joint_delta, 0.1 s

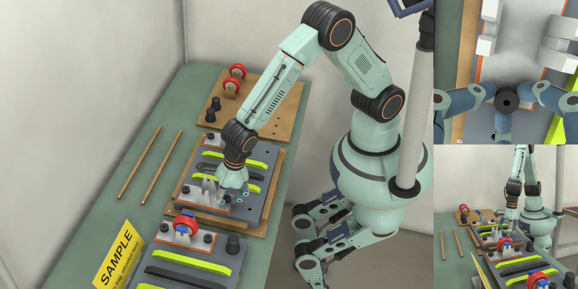R joints -34 25 105 -16 38 166, 406 268 52, 11 -1 -99, -51 -86 -4, 25, tips 0 -20 146, 16 13 146, -19 8 145. Torso joints 234. Base. Camera 384 1141 1074, 5 -73 -68, -100 -7 1

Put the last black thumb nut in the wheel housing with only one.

R500500500500500498504t500498500i502501500m499502501 B500500500
